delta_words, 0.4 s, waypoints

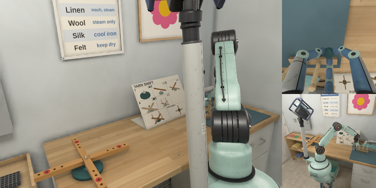R 464 518 1183, 1 100 2, -100 1 -5, 21, tips 0 -19 146, 16 10 145, -15 10 146. Base. Camera 618, -1 31 95, 100 4 0

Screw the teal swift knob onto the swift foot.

R left 124 up 50 away 19 tipaway 19 ccw 17 tipright 6 open 1t500530481i466479472m534475470
